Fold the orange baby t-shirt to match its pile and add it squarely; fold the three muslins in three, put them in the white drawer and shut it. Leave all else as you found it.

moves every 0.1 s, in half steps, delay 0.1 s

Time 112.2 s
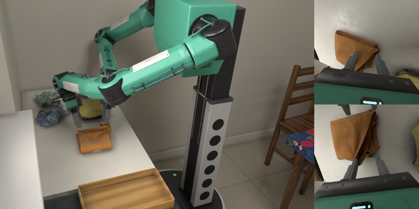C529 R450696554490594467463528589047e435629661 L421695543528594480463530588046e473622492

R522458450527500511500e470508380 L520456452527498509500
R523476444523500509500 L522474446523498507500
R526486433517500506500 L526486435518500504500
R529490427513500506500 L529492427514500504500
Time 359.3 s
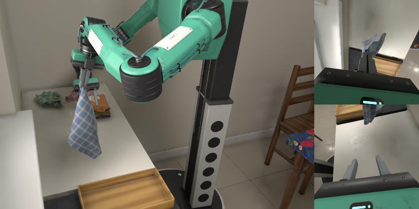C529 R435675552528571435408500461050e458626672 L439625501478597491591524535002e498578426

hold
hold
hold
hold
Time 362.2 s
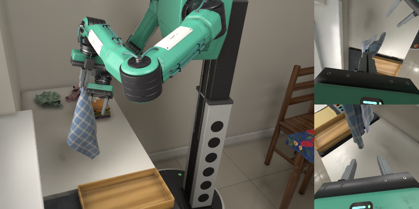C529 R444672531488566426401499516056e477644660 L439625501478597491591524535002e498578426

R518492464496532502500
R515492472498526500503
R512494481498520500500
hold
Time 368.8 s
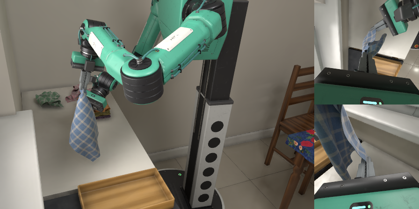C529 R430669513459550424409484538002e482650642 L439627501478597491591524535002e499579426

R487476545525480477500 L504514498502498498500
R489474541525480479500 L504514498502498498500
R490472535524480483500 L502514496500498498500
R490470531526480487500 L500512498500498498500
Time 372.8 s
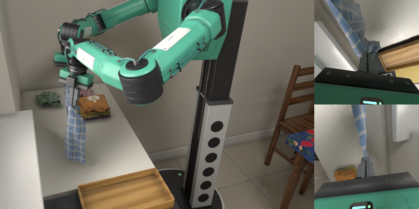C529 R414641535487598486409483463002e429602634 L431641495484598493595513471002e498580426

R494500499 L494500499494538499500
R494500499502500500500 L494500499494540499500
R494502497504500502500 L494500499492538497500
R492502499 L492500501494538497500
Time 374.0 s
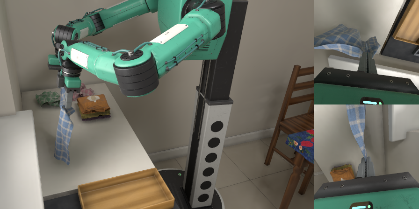C529 R409643533484599493409483462002e428600628 L426643494484598493544501410002e495575427

hold
hold
R502498502
hold
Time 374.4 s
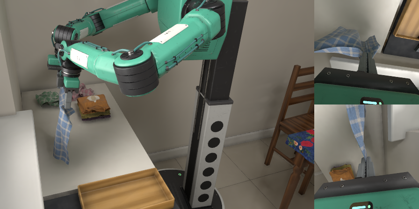C529 R409643533484598493409482462002e428600628 L426643493484598493539500408002e495575427

hold
hold
hold
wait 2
R509508507500498502500 L507508507
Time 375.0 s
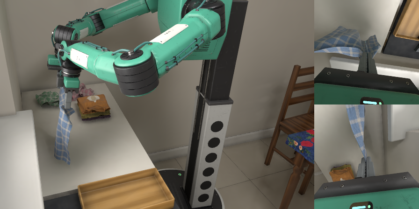C529 R409643533484598493409482462002e428600628 L426643493484598493539500408002e495575427

R517520512497498506500 L515518510498502502500
R524534517495500509500 L522532515498502504500
R532542520495500511500 L530540516498500504500
R538546519 L536546516500500504500
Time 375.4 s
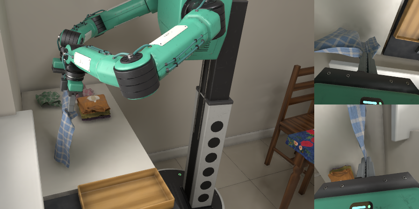C529 R412648535479597491410477462002e429603631 L429648495482598492538499408002e495577428

R542546517 L538544517
R542544517500500502500 L542544517
R542544517 L542544517
R542544517 L542542517
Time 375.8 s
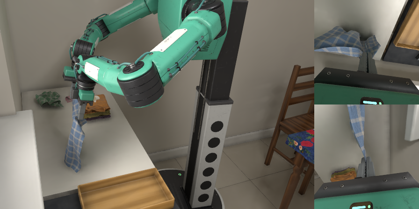C529 R420658538476597490411474462002e433609635 L437658498481598492539500408002e498582427

R544544517 L544544517e506520503
R546544519 L546542517
R544544519 L546542519
R544544517 L546542517
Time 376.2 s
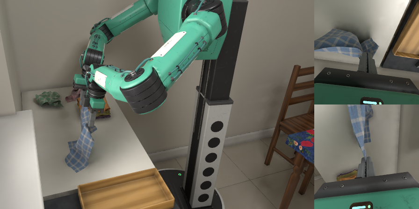C529 R429668541476597490411474462002e436615638 L446667501481598492538500408002e500587428

R544542517 L546544517
R544542517 L546544517
R544544517 L544542517
R542542517 L544542517
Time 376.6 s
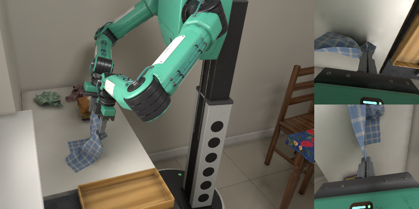C529 R439677544476597490411474462002e441620641 L455677505481598492538500408002e502593429

R544544517e517518512 L544542517
R544542517 L544542517
R544544517 L544544517
R544544517 L544544517
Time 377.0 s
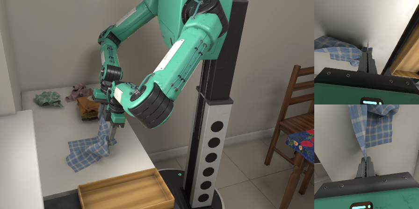C529 R448687548476597490411474462002e445625643 L464686508481598492538500408002e505600430

R544544517 L544542517
R544542519 L544540517
R544542519 L546542517
R546540517 L548542518
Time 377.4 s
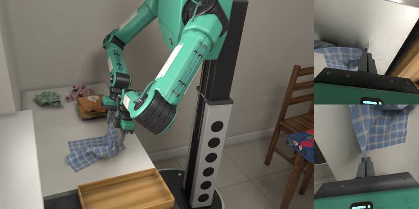C529 R457696551476597491411474462002e450630645 L473696511481598492538500408002e508606433

R546540517498500500500 L548540518
R548538518 L548536518
R548536520 L546536517
R539528515 L539528515
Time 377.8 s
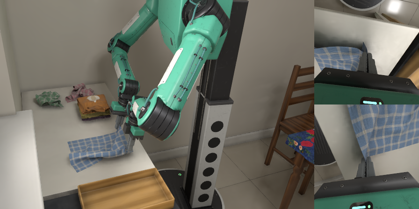C529 R466705555476597490411474462002e456635648 L483704514481598492538500408002e511613435

R529522511 L529520511
R515510506 L515510506
L508504503
hold
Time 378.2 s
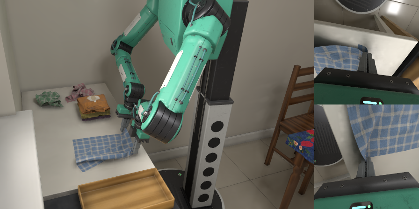C529 R471709556476597490411474462002e460637649 L488709516481598492538500408002e513617437

hold
hold
R502498500500500500516 L502496502500498500520
R504498500
R504498500 L502496500
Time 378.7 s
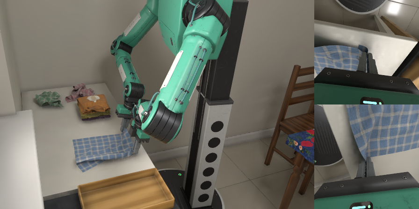C529 R471709556476597490411474462012e460637649 L488708516481598492539500408015e514617437

R506494503500500500503 L502492500500498500500
R509474507502500498500 L506476499502490498500
R513454512503500494503e483486506 L509458495504482498500
R513444514503500494500 L509448493506478499500
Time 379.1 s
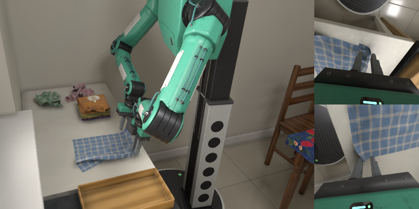C529 R473705557477597491411476462024e460637649 L489705516482598492544501410022e514617436

R511448511503500494500 L507450493506476499500e509476479
R488468501503500494500 L488468484504470496500e504480484
R465490490503500494500 L466490478504466496500
R451500484503500494500 L457500473504464496500
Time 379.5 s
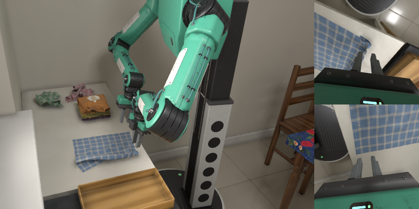C529 R472697558482598492410480462024e456634650 L488697513485599493561503421022e517612432

R450502484503500494500 L455502473504462498503
R450500482503500494500 L455500473502462498500
R454500483 L457500475502462498500
R452500482500500496500 L457500475504462498500
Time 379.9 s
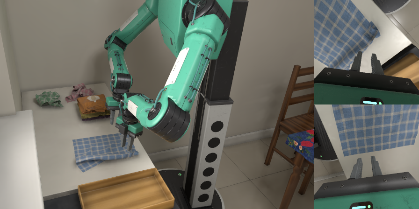C529 R461697554486599494409485461024e452631647 L478697507489599493580504440025e518611431

R451500484503500494500 L457500475504462498500
R451500484503500494500 L457500475504464498500
R451500484503500494500 L455500475504462498500
R451500484 L455500475504462496500
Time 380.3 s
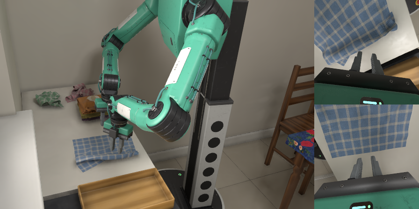C529 R451698550490599496408489461024e449629644 L468698501492600494593505464025e518610430

R450498482500500496500 L457500475504462496500
R452502482503500494500 L457500475502464498500
R452500482503500494500 L455500475502462498500
R452500482502500496500 L455498475504462498500
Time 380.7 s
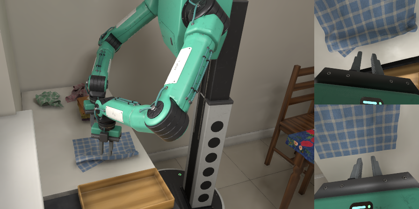C529 R440698546494600498408494461024e446626639 L459698496496600495600503492025e516610431

R451500484502500496503e483484472 L455498475504462498500
R451500484500500496500e483484472 L456500477504464498500
R451498484500500496500 L454500477504462498500
R451500484503500494500 L455500475504462498500e483500508
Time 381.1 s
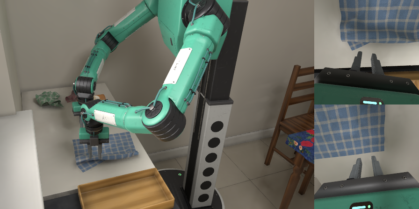C529 R429699542497600499408497461027e443624633 L449698490499600498598501520025e515611432

R455498485 L458498477502466498500
R473498493500500498500 L474498485502478500500
R492498499 L494498497500492500500
L504498502
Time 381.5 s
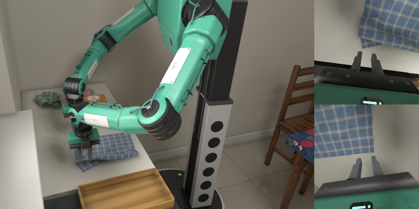C529 R421699540500600500408500461027e441621628 L441698486500600500592500539025e512611433

R502498502
L502500502500498500500
R498506500500502500500 L500506504500488500500
R498514498500504500497 L497512508500478500500
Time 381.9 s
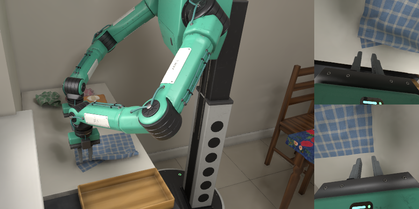C529 R421699540500600500408500461027e441621628 L442699486500600500591500541025e512611434

R500516498500504500500 L497516508500472500500
R498516498500504500500 L497516508498470502500
R498516498500504500500 L497516508498470502500
R500516498500504500500 L497516510500470500500
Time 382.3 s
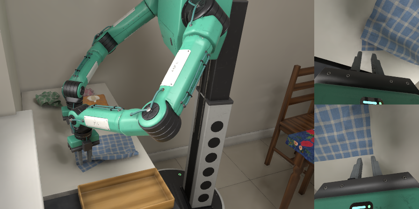C529 R421703539500600500407500464024e442623626 L441702487500600500581500559025e512614436

R498516498500504502500 L495516507500470500500
R498516498 L497516506500472500500
R500518500500502500500 L499518506500482500500
R502518500 L502518504
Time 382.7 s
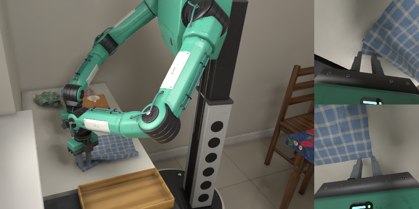C529 R420707538500600501406500466024e444624623 L440706488500600500567500574025e512618439

R502518502 L502518502
R502518502 L502518500
R502512502
L502502502
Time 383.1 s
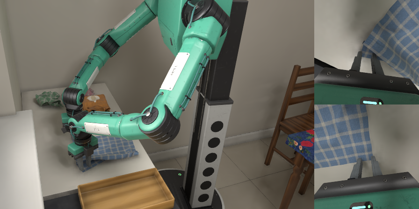C529 R420711538500600501406500466024e445625622 L440711488500600500566500575025e512620440

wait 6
L502500502
R502500504 L502502502
R502504504 L502504502
R502506502 L500504502
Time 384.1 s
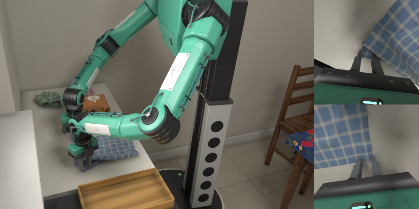C529 R420711538500600501406500466024e445626622 L440711488500600500566500575025e512620441

R502504500 L500502502
R500504502 L502502502
R500504502 L502504502500500500497
R502504502
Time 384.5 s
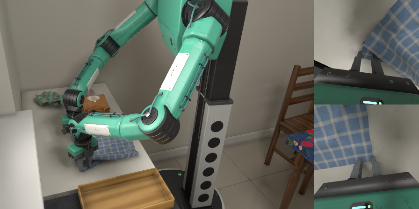C529 R420712538500600501406500466024e446626621 L440712488500600500567500575025e512621441

R502506502500500500490 L502504502500500500490
R502504502500500500490 L502504502500500500490
R502504502500500500490 L502504502500500500494
R500504502500500500493 L502504502500500500494
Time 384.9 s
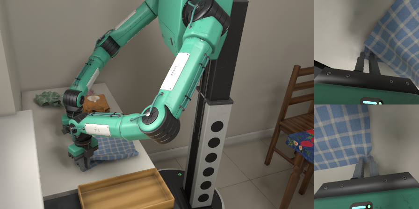C529 R420713538500600501406500466014e446626621 L440712488500600500566500575013e512621441

R500504502500500500494 L504504502500500500495
R502504502500500500495
R502504502
hold
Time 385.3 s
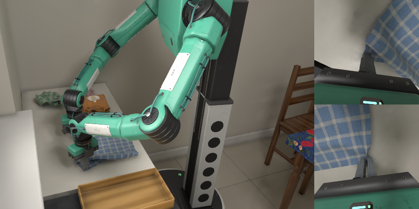C529 R420713538500600500406500466007e446626621 L440712488499600500566500575000e512621441

hold
L502502500
R502502502
L502504500
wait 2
L502494500
L504488500498500498518
L507490505
L511494507500500500532
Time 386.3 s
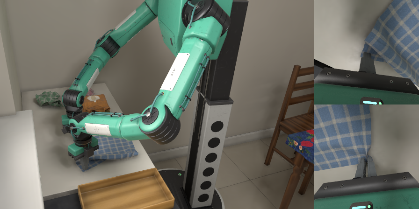C529 R420713538500600501406500467007e446626621 L440711488500600500566500575004e512620441

L513498510
L511498507
L509502505
L504506502
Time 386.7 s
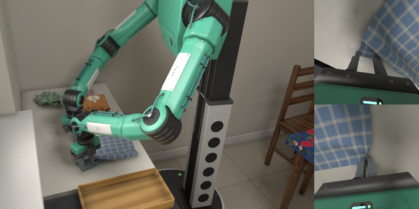C529 R420713538500600501406500467006e446626621 L442711490500600500566500575036e513621440

L502504502
hold
hold
L502500502
L502502502
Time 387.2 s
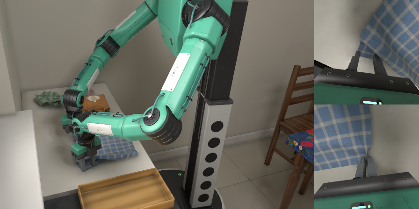C529 R420713538500600501406500467006e446626621 L443711490500600500566500575036e513621440

L500504502
L500504502
L502506502
L502504500
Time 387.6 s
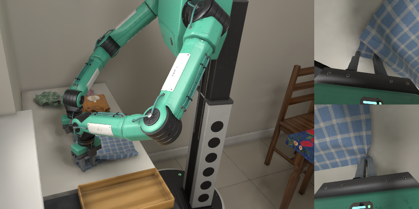C529 R420713538500600501406500467006e446626621 L442712490500600500566500575036e513621441

hold
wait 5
L502504502500500498496
hold
hold
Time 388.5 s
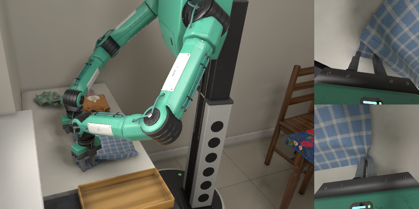C529 R420713538500600500406500467006e446626621 L442712490500600500566500575032e513621441

hold
L504502502500500500497
hold
L502504502
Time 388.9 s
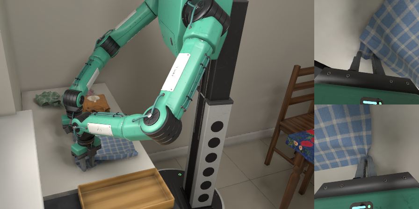C529 R420713538500600501406500467006e446626621 L442712490500600500566500575029e513621441

hold
L502504502500500498497
hold
hold
L504504502
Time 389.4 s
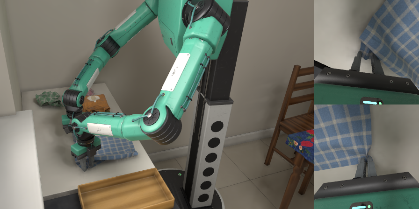C529 R420713538500600501406500467006e446626621 L442712490500600500566500575026e513621441

L504504502500500500497
hold
hold
hold
L504504502500500498497
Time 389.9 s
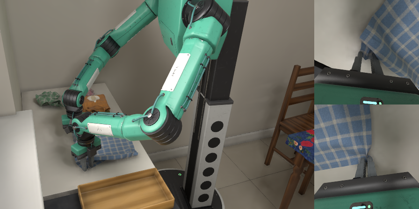C529 R420713538500600501406500467006e446626621 L442712490500600500566500575023e513621441

hold
hold
hold
L502504502500500500497
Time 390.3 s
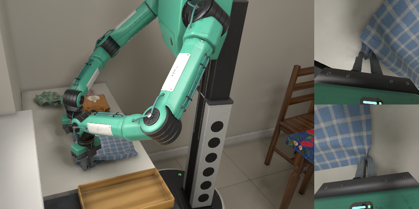C529 R420713538500600501406500467006e446626621 L442712490500600500566500575020e513621441

hold
hold
hold
L504504502500500498497
hold
